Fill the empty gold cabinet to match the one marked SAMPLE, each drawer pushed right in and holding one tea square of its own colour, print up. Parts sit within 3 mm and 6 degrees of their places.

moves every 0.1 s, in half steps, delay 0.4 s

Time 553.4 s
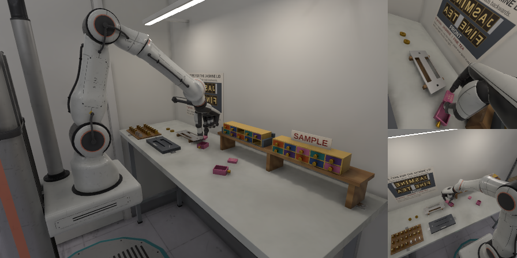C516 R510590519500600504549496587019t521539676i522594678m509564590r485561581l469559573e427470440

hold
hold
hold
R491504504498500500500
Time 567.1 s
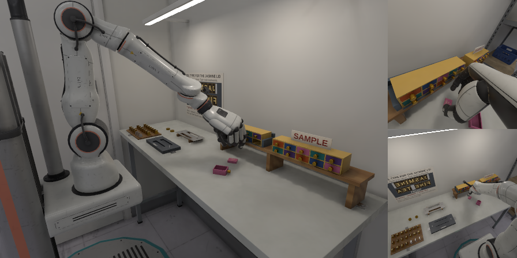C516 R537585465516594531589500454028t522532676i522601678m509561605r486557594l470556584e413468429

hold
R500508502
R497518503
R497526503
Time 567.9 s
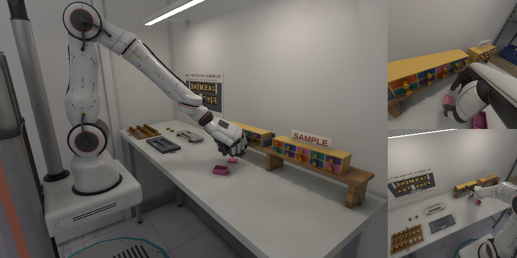C516 R537594464516593533591499458028t522532676i522601678m509561605r486557594l470556584e418468431

hold
hold
Rt500502500i500498500
Rt500507500i500492500
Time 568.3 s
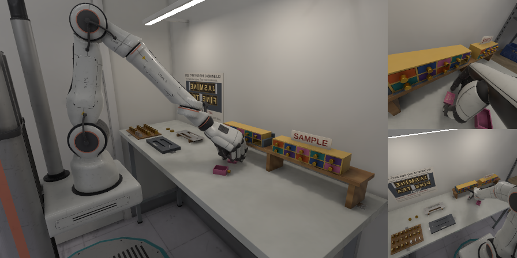C516 R537598464516593534591500459028t522532676i522601678m509561605r486557594l470556584e422469432

Rt500501500i500499500
Rt500504499i500496499m500500498r499501498l501500498
Rt499501500i499497500m500500501r499500500l501500500
Ri499497500
Rt500502501i500497501l500500501
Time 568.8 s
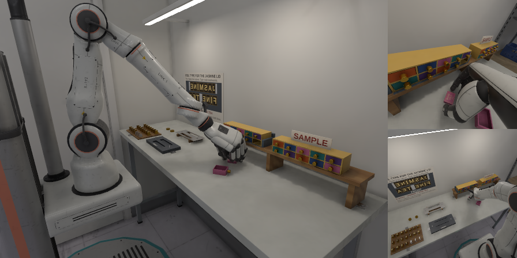C516 R536598464516593534591500458025t522534676i522599678m509561605r486557594l470556584e422469432

Rt500503501i500496500
Ri500499500
Rt500502499i500497499m500501499
Rt500504498i500494498m500500496r500500496l501500496
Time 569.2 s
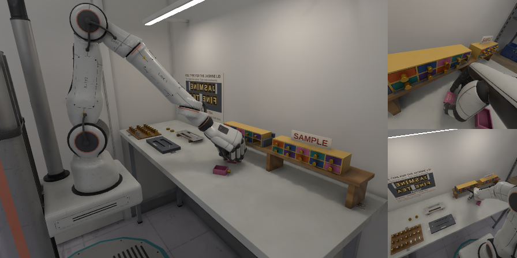C516 R537598464516593534591500458020t521537676i521595678m509561605r486557593l470555584e422469432

Rm500499495
Rt501506499i501493499m500500495r500500496l501501496
Ri501494499m500500495r500500496l501501496
Rt501507499m500500495r500501496
Rt500507499m500500496r500501496l500501497
R494498499m500500496r500501496l500501497
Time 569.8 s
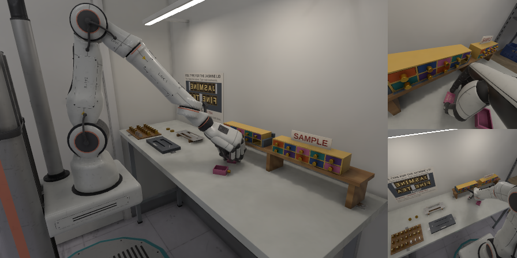C516 R537598464516593534591500458018t521538676i521593678m509561602r486557590l470556581e422469432

R488498497m500501496r500501497l500501497
R480498499
R473500500m500501498r500502498l500501499
R476500499
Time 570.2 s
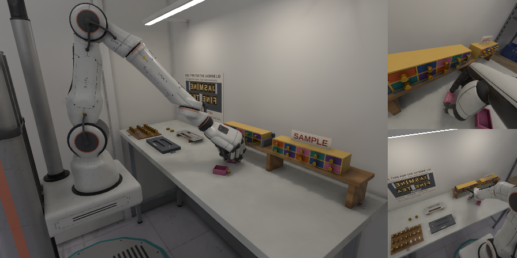C516 R536598464516593534591500458017t521538676i522593678m510562596r486557585l470557577e422469432

R484500498t500505499i500495499
R492498498500500500500t500501500i500498500r500499500
Rt500499500i500501500m500500501r500499501l500499500
R498498498t500498500i500502500r500499501
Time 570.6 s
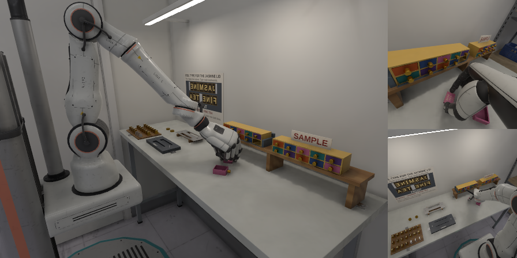C516 R532598464516593534591499458018t521539676i522593678m510563592r486559582l469558575e419468431

R500498500t500497500i500502500
R502496500496500501500t500497500i500503500r500500501l501500501
R502498502491500504500t500495500i500506500m500500503r500499505l500500504
R501498504484500507500i500506500m499502506r500499506l501499505
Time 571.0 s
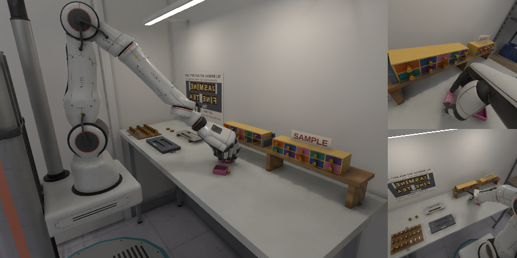C516 R530597464516593534591499458019t521538677i522594678m510563592r486558582l469558574e417468430

R501498504477500509500m499502506r500499506l500499505
R503498507471500512500m499499507r500500506
R502498511466500515500m500498506r500500503l500500502
R500500510470500516500m500498505r500500503l501500502
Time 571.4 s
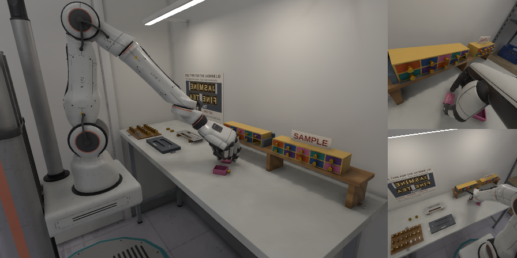C516 R531597464515594530591499458026t521534677i522598678m510563594r486557586l469558577e417468430

R501500506477500511500m500500503l501500502
R502498502487498505500m500500502l501500502
Rl500499502
hold
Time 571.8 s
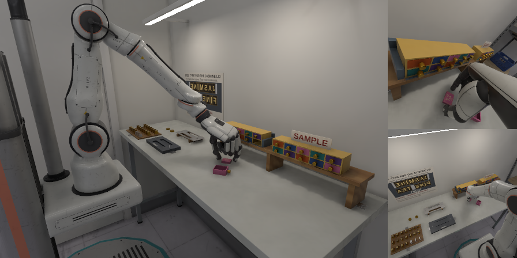C516 R531597465506600508591498458028t521532677i522602678m509562603r486557592l469557581e421469434

Rl500499501
hold
R500502500
R500504500500502500500t500502500i499498500
R498506500t500503499i500496499
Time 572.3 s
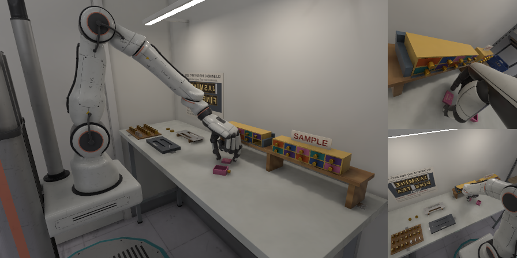C516 R531597465502600499591498459028t521532677i522602678m509562605r486557593l470556584e425470436

R498506498t500501500i500498500
Rt500502500i500497500
Rt500505499i500494499m500500496r499501497l501501497
Rt500506499m500500495r500500496l501501496
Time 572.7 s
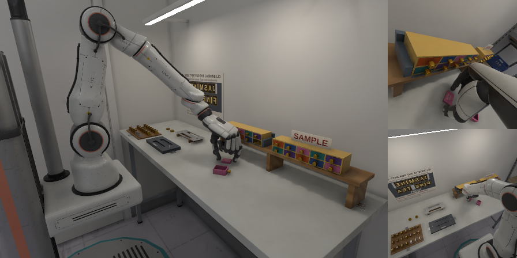C516 R531598465502600500591498458027t521533677i521601678m509562605r486557593l469555584e425470437

Rt500500501i500498500m500500501r500500501l500500501
Rt500497501i500502501l500499503
Rt500501500i500498500m500500502r500500502l500499502
R498502500t500505499i500493499m500500496r500500496l501501496
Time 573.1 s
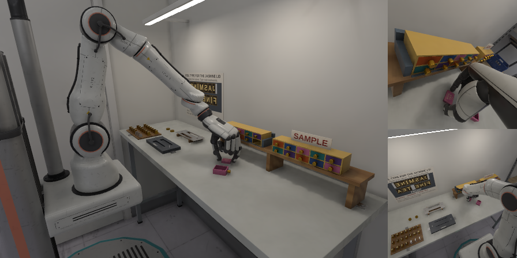C516 R531598465502600500591498458021t521536676i522596678m509562603r486557592l470556583e426470437

Rl501501496
Rt500505499m500500495r500500496l501501496
Rt501506499i501495499m500500496r500500496l501501497
Rm500500496r500500496l501501497
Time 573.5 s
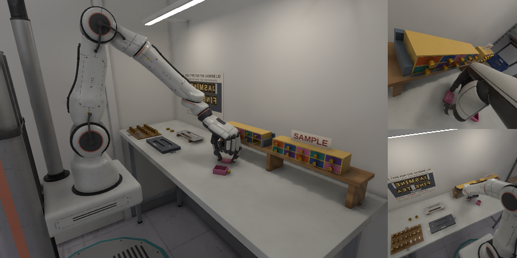C516 R531598465502600500591498458020t521537676i522596678m509562604r486557593l470555584e426470437

Rm500500496r500501496l500501497
Rm500500496r499501496l500501497
Rm500500496l500501497
R500500498m500501497r499501497l500501497
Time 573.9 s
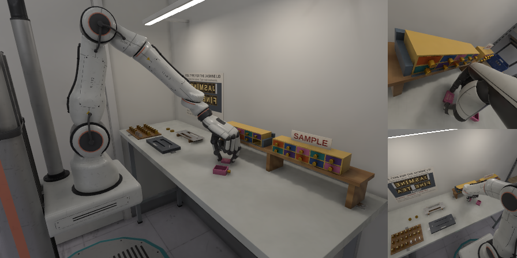C516 R530598465502600500591498458019t521538676i522594678m509562598r486557587l470557579e426470437

R498488498
R496474491m500502498r500502498
R485464468
R475464439
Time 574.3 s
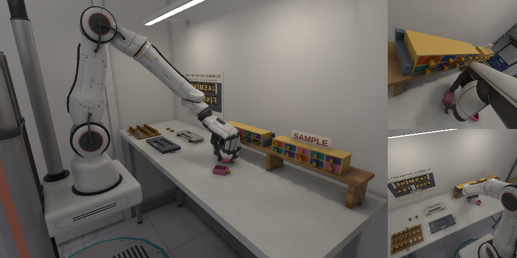C516 R530598465502600500591498458019t521538676i522594678m509562593r486558583l469558575e426470437

R464472414500498500500
R457484400
R464494416
R475498445500500500500
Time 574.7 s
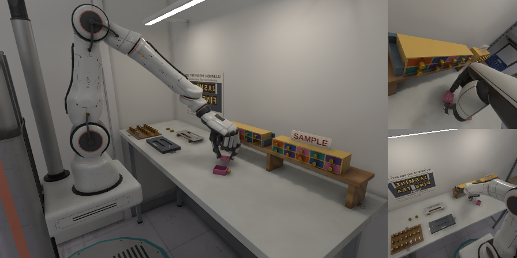C516 R528593460502600500591498458019t522538676i522594678m509564590r486559581l469559573e421469434

R488500473
hold
hold
hold
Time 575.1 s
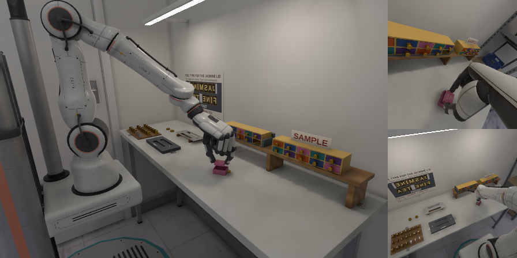C516 R520590441502600501591498459020t522538676i522594678m509564590r486559581l469559573e406468427

R506504510498500500500
R511508517
R509512514498500500500
R504512509498500500500
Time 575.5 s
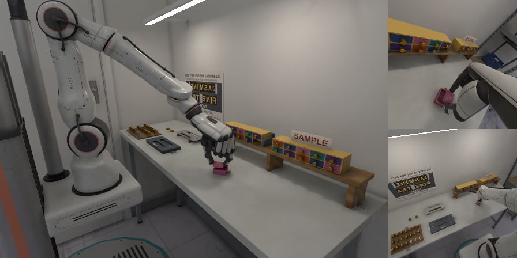C516 R520590439502600500591498459020t522538676i522594678m509564590r486559581l469559573e403468426

R502510502
R500508500t500504499i500496499r500501500
R498506500t500501500i500499500
Rt500499500i500501500r500499500
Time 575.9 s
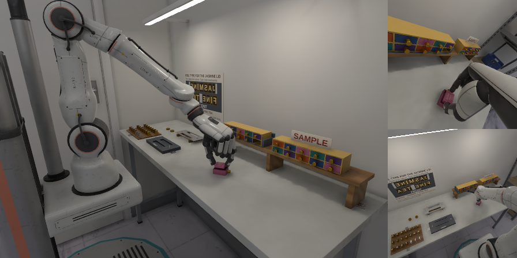C516 R521592442502600499591497459020t522538676i522594678m509564590r486559581l469559573e407468427

R498500500t500499500i500501500r500499500
Rt500498500i500502500
R498498500t500497500i500503500
Rt500495500i500506500m500499502r500500502l500499502
